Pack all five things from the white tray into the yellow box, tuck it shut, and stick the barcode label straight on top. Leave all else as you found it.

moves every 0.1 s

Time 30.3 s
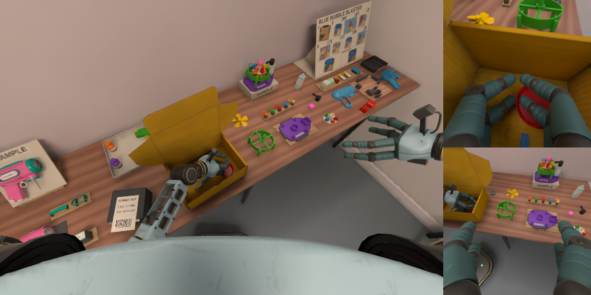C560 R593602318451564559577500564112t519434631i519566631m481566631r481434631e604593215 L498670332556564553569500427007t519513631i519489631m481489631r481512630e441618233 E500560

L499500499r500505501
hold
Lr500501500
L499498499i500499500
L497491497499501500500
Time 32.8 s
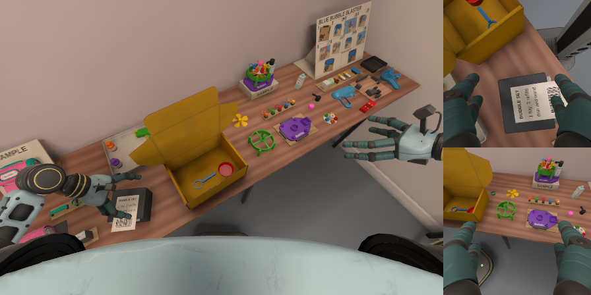C560 R593602318451564559577500564112t519434631i519566631m481566631r481434631e604593216 L420644289544590506491511401106t519561632i519439631m481439631r481561631e389587210 E500560

L458504533506520510500
L468503542506520510500
L476502547507520509500
L485501552507520508500
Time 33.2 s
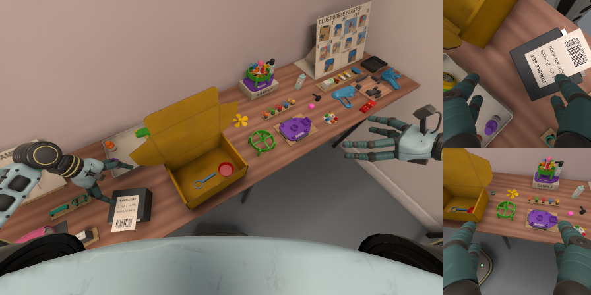C560 R593602318451564559577500564112t519434631i519566631m481566631r481434631e605593215 L408645302534594502465515407106t519561632i519439631m481439631r481561631e381584225 E500560

L491500554508520507500e494501553
L497500556509520507500e504509552
L503501556509521506500e513516551
L510502557509521506500
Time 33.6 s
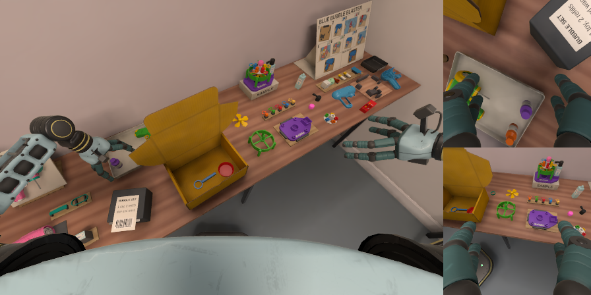C560 R593602318451564559577500564112t519434631i519566631m481566631r481434631e605593215 L405646321527596503442519421106t519561632i519439631m481439631r481561631e381586244 E500560

L514503557509521505500
L518503557509521505500
L521504556508521504500
L522506554508521504500
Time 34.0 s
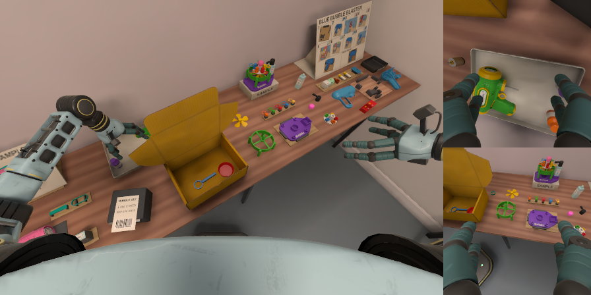C560 R593602318451564559577500564112t519434631i519566631m481566631r481434631e605593215 L410647341523597505423521440106t519561632i519439631m481439631r481561631e390591262 E500560

L523509551508520503500
L520511540507516503500
L516512528505511502500
L510509515503506501500
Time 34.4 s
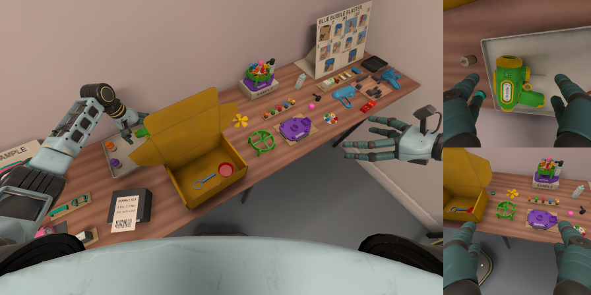C560 R593602317451564559577500564112t519434631i519566631m481566631r481434631e604593214 L416651357521598508411522459106t519561632i519439631m481439631r481561631e399592276 E500560

hold
hold
L501500499
L501500499501500500500
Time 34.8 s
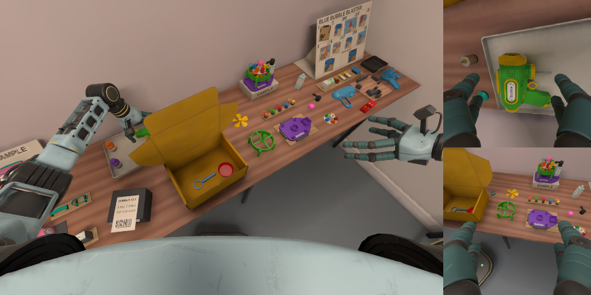C560 R593602317451564559577500564112t519434631i519566631m481566631r481434631e604593215 L418652358521597508411522461106t519561632i519439631m481439631r481561631e401592278 E500560

hold
hold
L502508499500501500500
L503517500500502500500
